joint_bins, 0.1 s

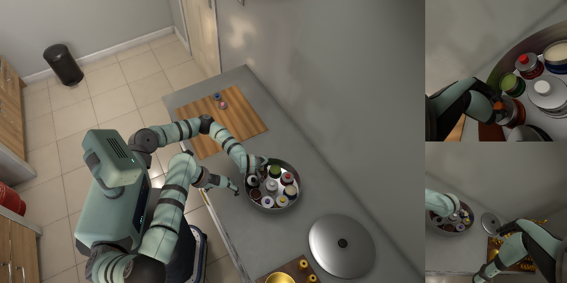R joints 144 46 -88 109 -110 97 -117, 404 21 368, 0 0 -100, 100 0 0, 81, tips 13 -10 103, 18 89 104, 3 90 105. L joints 58 50 -48 99 82 -133 148, 557 273 58, 0 1 -100, -60 -80 -1, 14, tips 13 -26 104, 18 -52 105, 3 -53 105. Torso joints 228. Base. Camera 489 -365 1232, -12 55 -82, 99 8 -9

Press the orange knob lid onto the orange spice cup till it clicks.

128 128 128 127 128 128 128 255 128 128 128 128 128 128 128 128 128 127 127 127 126 124 131 126 0 129 127 127 128 128 128 128 128 128 128 128 128 128
